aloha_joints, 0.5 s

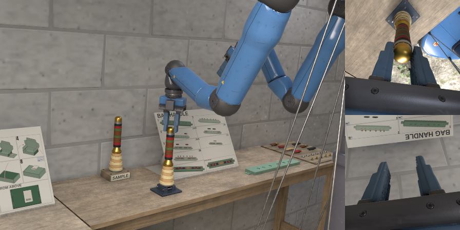R joints 1 16 129 1 -109 0, 557 -219 461, 59 0 -81, 0 100 0, 43. L joints -15 23 84 0 -107 134, 552 86 255, 0 0 -100, -88 -48 0, 29. Torso joints 837. Base. Camera -514 1198 622, 68 -71 -20, -71 -70 8
[-0.268, 0.399, 1.470, -0.001, -1.868, 2.337, 0.31, 0.011, 0.276, 2.259, 0.011, -1.906, -0.003, 0.46, 0.837, 0.000, 0.000, 0.000]

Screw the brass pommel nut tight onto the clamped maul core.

[-0.268, 0.399, 1.468, 0.000, -1.866, 1.256, 0.25, 0.011, 0.276, 2.259, 0.011, -1.906, -0.003, 0.46, 0.837, 0.000, 0.000, 0.000]
